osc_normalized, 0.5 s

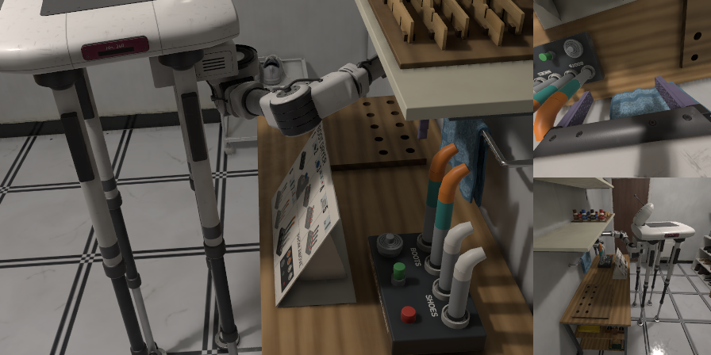R 650 -216 320, 0 -1 -100, 22 98 -1, 110. Base. Camera 47 -1393 1091, 15 80 -58, 97 -23 -7

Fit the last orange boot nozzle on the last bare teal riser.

[0.091, 0.092, -0.075, 0.000, 0.000, 0.000, -1.00, 0.000, 0.000, 0.000]
